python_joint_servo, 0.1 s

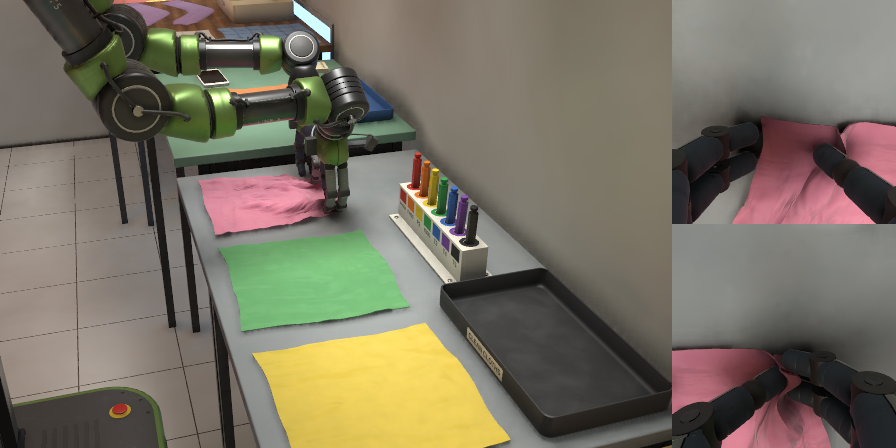R joints -8 21 68 39 -84 96, 590 -84 18, 0 -1 -100, -1 -100 1, 0, tips 0 -6 142, 12 7 145, -12 8 145. L joints -10 22 66 40 -83 96, 591 61 17, 0 0 -100, -2 -100 0, 39, tips 0 30 145, 12 -26 146, -12 -27 146. Torso joints 680. Base. Camera 217 -1310 634, 26 85 -46, 95 -30 0
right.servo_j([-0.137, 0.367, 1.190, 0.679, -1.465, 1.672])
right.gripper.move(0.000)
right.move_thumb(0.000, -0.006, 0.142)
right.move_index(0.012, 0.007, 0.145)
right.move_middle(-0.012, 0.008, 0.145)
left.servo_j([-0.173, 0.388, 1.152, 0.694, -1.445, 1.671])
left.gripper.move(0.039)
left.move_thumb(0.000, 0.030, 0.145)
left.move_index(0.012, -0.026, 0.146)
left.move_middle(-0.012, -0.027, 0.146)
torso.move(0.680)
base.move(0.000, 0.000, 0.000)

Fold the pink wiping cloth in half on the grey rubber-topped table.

right.servo_j([-0.137, 0.366, 1.192, 0.679, -1.466, 1.673])
right.move_thumb(0.000, 0.000, 0.140)
right.move_index(0.012, 0.002, 0.143)
right.move_middle(-0.012, 0.002, 0.143)
left.servo_j([-0.172, 0.387, 1.149, 0.687, -1.442, 1.671])
left.gripper.move(0.018)
left.move_thumb(0.000, 0.016, 0.142)
left.move_index(0.012, -0.018, 0.144)
left.move_middle(-0.012, -0.018, 0.144)
